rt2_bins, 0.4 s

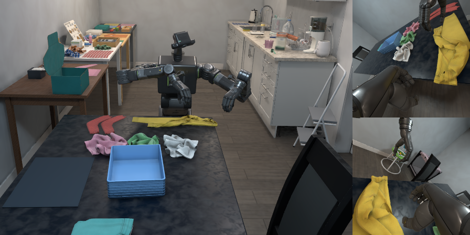R 527 37 911, 17 6 -98, 70 70 16, 51, tips 15 14 124, 21 80 125, 4 80 125, -13 81 122, -28 83 109. L 587 306 893, 0 0 -100, -62 79 -1, 31, tips 15 -24 124, 21 -69 125, 4 -70 125, -12 -70 122, -27 -72 109. Base. Camera 2601 -64 1632, -93 2 -37, 2 100 2

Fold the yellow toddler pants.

0 131 115 125 126 130 141 126 128 131 128 128 127 128 128 127 128 128 126 128 128 126 128 125 120 125 128 128 128 173 128 128 128 128 128 128 128 128 128 128 129 128 128 130 128 128 128 128
